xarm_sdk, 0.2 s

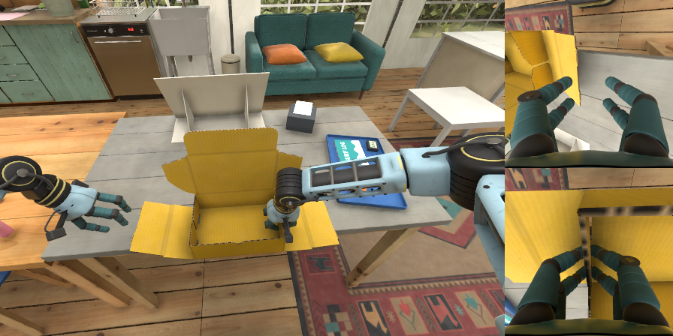R 469 -120 802, 20 0 -98, 2 100 0, 0, tips 18 -5 130, 19 7 130, -19 7 130, -19 -6 130. L 469 315 890, 9 -41 -91, 2 91 -41, 45, tips 19 30 131, 19 -31 131, -19 -30 131, -19 30 131. Base. Head -6 46. Camera 132 -6 1391, 69 -7 -72, -10 -99 0
right.set_servo_cartesian([469.0, -119.7, 802.1, 179.9, 11.6, 178.7])
right.set_gripper_position(0)
right.move_thumb(18.2, -5.4, 130.0)
right.move_index(18.6, 7.4, 130.3)
right.move_middle(-18.6, 7.2, 129.9)
right.move_ring(-18.6, -6.3, 130.2)
left.set_servo_cartesian([468.6, 314.9, 889.6, -155.5, 5.4, -178.7])
left.set_gripper_position(341)
left.move_thumb(18.7, 30.4, 131.3)
left.move_index(18.6, -30.5, 130.8)
left.move_middle(-18.6, -30.4, 131.0)
left.move_ring(-18.6, 30.2, 131.4)
base.move(0.0, 0.0, 0.0)
head.move(-5.8, 45.9)

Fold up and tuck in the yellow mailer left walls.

right.set_servo_cartesian([467.3, -120.6, 795.3, 180.0, 12.0, 178.8])
right.move_thumb(18.2, 9.1, 122.4)
right.move_index(18.6, -14.7, 118.5)
right.move_middle(-18.6, -13.1, 118.9)
right.move_ring(-18.6, 14.6, 118.6)
left.set_servo_cartesian([468.2, 320.9, 869.4, -155.7, 5.4, -178.6])
left.set_gripper_position(344)
left.move_thumb(18.7, 31.1, 131.2)
left.move_index(18.6, -30.6, 130.8)
left.move_middle(-18.6, -30.1, 131.0)
base.move(-0.1, 0.0, 0.0)
